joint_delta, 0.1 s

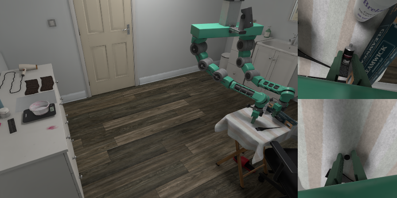R joints -31 37 20 28 147 104 -41, 536 89 661, 0 0 -100, -64 77 0, 23. L joints 4 14 35 50 132 133 139, 543 272 706, -9 -2 -100, -21 98 0, 27. Torso joints 249. Base. Camera 1577 -1003 1704, -82 16 -55, 19 98 0

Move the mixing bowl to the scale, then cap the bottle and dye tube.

R500499499500501498501486 L500500500500500500500496
